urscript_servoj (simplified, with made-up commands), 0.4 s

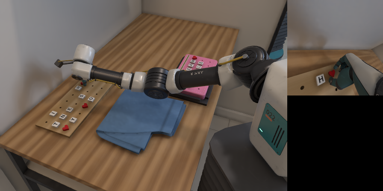R joints 54 37 47 -8 -81 60, 524 -670 27, 0 -1 -100, 9 -100 1, 18, tips 15 23 125, 15 70 126, 6 44 74, -10 40 66, -21 40 59. Torso joints 259. Base. Camera 503 277 710, -21 -73 -65, -96 28 0
servoj([0.9341, 0.6434, 0.8230, -0.1424, -1.4061, 1.0520])
rq_move(207)
set_thumb([0.015, 0.023, 0.125])
set_index([0.015, 0.070, 0.126])
set_middle([0.006, 0.044, 0.074])
set_ring([-0.010, 0.040, 0.066])
set_little([-0.021, 0.040, 0.059])
set_torso([0.259])
set_base([0.000, 0.000, 0.0000])

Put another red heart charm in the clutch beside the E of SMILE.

servoj([0.9346, 0.6431, 0.8203, -0.1424, -1.4050, 1.0523])
rq_move(230)
set_thumb([0.015, 0.030, 0.125])
set_index([0.015, 0.064, 0.126])
set_base([0.000, 0.000, 0.0003])
